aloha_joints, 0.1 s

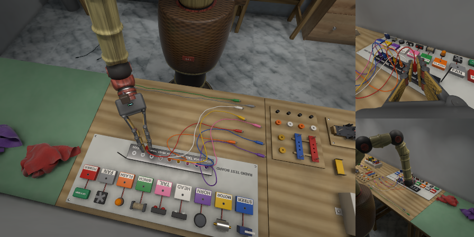R joints 25 41 29 100 119 57 10, 683 -78 115, 76 46 -46, 51 -86 0, 11. Torso joints 285. Base. Camera 817 70 680, -41 -9 -91, -18 98 -1
[0.437, 0.709, 0.501, 1.752, 2.076, 0.999, 0.178, 0.08, 0.285, 0.000, 0.000, 0.000]

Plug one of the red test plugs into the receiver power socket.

[0.391, 0.761, 0.535, 1.709, 2.217, 1.052, 0.124, 0.00, 0.285, 0.000, 0.000, 0.000]
